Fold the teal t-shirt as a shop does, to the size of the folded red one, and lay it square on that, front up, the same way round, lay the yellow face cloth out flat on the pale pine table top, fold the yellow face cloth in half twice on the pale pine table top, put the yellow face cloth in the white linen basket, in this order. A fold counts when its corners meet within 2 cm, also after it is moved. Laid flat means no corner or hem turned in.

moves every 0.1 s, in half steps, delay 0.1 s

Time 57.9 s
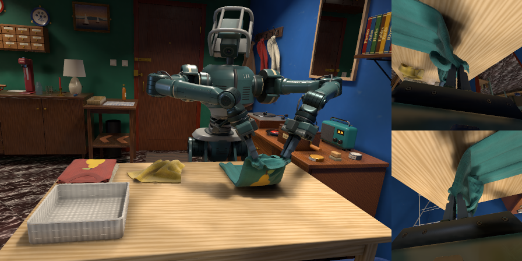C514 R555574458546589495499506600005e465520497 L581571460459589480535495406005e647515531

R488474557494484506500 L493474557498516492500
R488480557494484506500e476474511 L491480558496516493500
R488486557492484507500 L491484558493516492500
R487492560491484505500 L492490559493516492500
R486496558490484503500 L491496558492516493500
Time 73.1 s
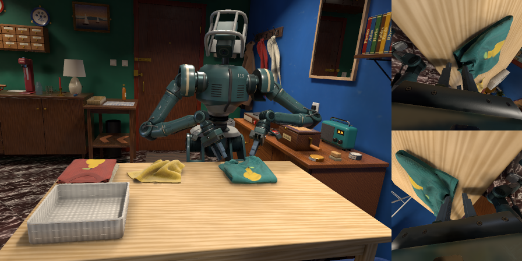C514 R537602531547583471446553565026e446585570 L572600535466583456472446420028e659561589

R492482502518500513500 L506482503522498495500
R494476501518502513504 L506478503522498495500
R494472501518502513500 L506474503522500495500
R494470501518502513500e522482444 L505472502522500495504
R493472499519502510500e511472441 L507472501520498496500
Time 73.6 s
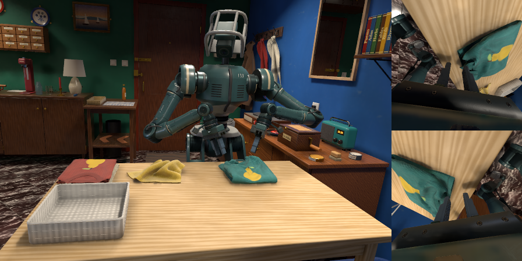C514 R535596532537592486441535573031e453583557 L573594536470592474471465411028e657557579

R494472497518504508503e507470443 L506472499520496498505
R498472492520506507500e510470449 L508474493521492500500
R498472485519510505500e506466453 L508474486521490500500
R498472476518512504500e502464455 L508474477520490503500
R500472470518512504500e503462457 L509472470518488504500
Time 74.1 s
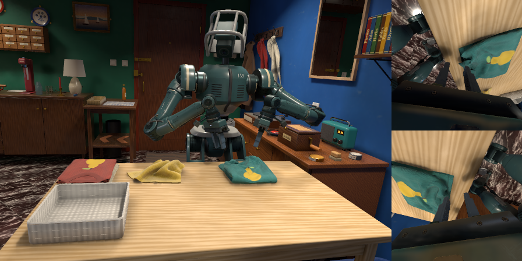C514 R534589530530595500443518580034e455576545 L575587535472595489475482405033e655555574

R503472469518510504500e504460459 L510474469517490502500
R503474469515508503503e502458462 L510476469515492503503
R502478471513506502500e500466470 L508480473513492502500
R503482476510506501500e502474478 L506484478510494501500
R502488483507504501500e498480485 L505488484507496501500
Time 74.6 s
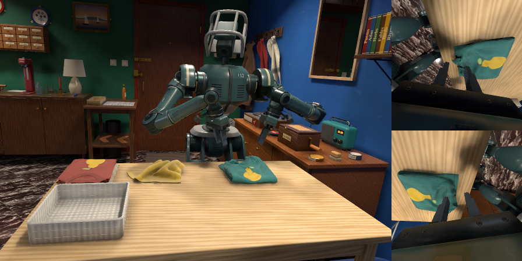C514 R534582521527595513451502587037e456564534 L578579526470595502485497401036e652551567

R501494490e496484489 L503492489
R500496496500502500500e495490496
R499498498
R500500500500500500500
hold
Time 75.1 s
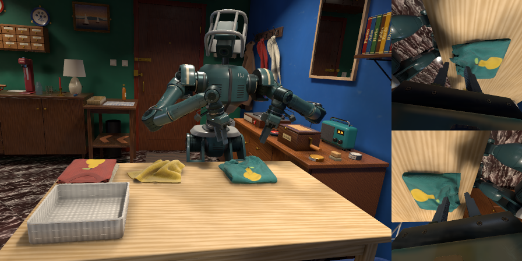C514 R534580519527595514453500588037e455561532 L578578524469595504486500401036e651550566

L502500499500500500508
R502500499500498500500 L503500501500498500500
R503500498500496500507e500488491 L506498503
R509500495498492501500e501480486 L513498507498498501500
R511500491497486502512e509480483 L519496510497498502500
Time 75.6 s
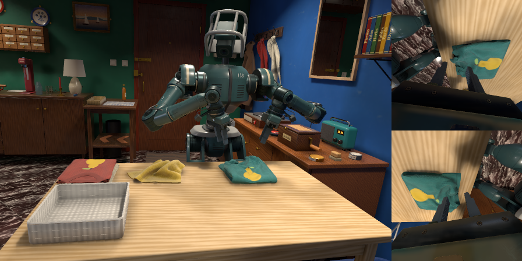C514 R535581518527595515451500587044e456559531 L579577525469595504487500401044e653550567

R517500489495482503500e516476480 L527496515495496503500
R522500486496478505512e519468473 L533496518495496503500
R525502484494472506500e525462470 L538494520495496503500
R526502481492468507514e528462473 L540494523493494504500
R528504480493468504500e535470476 L541494525493494504500
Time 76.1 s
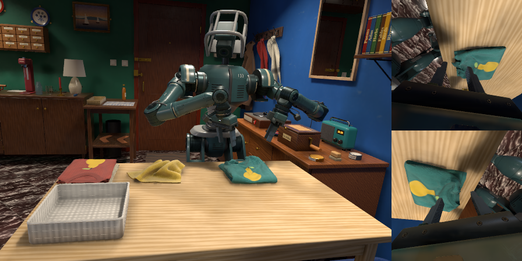C514 R540581515519597515433502574069e462551524 L588576529467594497491494401044e662548579

R528504480493468504514e536472478 L541496525492494502500
R526506481492466507500e538476481 L538496522492494502500
R526506481492466507514 L533496523493494504500
R526508481491468505500 L531498524493494504500
R525508479491468505514 L531500522493494504500
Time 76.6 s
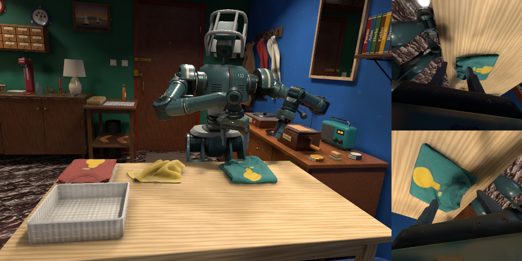C514 R547582510510599514415502552096e470546520 L597575535464593489497487401044e668543593

R525510479492466507500 L528500521493494504500
R524510482494466506500 L526500522490494503500
R524516482493468504500 L523502521488492502500
R523522480491468500500 L521502521487492501500
R522532481493466499500 L519504522487492501500
